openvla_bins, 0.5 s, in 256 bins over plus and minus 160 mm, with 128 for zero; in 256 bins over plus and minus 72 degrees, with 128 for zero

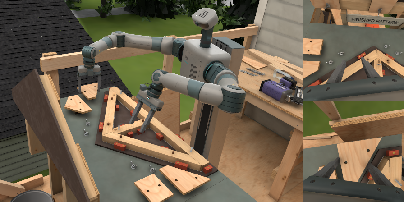R -398 -68 1924, -9 87 49, 94 -9 34, 109. L -69 118 1437, -44 87 23, -71 -49 50, 62. Base. Camera 977, 9 -87 -49

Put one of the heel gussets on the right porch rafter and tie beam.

158 102 113 134 77 98 198 128 128 128 128 128 128 123 128 128 128
